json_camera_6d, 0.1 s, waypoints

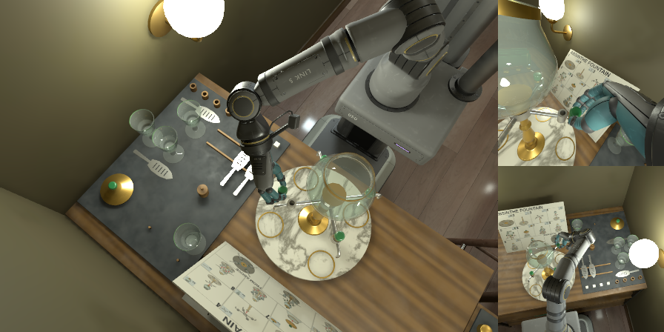R 70 52 780, 48 41 77, -24 91 -34, 14, tips 14 25 104, 20 52 105, 6 51 105. Base. Camera 1044, 0 -34 -94
{"arm": {"position": [0.070, 0.052, 0.780], "rotation": [0.842, 0.022, -0.538, -0.240, 0.910, -0.339], "gripper": 0.014, "thumb": [0.014, 0.025, 0.104], "index": [0.020, 0.052, 0.105], "middle": [0.006, 0.051, 0.105]}, "base": [0.000, 0.000, 0.000]}

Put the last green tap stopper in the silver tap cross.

{"arm": {"position": [0.086, 0.069, 0.761], "rotation": [0.857, -0.065, -0.511, -0.134, 0.930, -0.342], "gripper": 0.000, "thumb": [0.016, 0.041, 0.099], "index": [0.019, 0.044, 0.102], "middle": [0.005, 0.045, 0.102]}, "base": [0.000, 0.000, 0.000]}
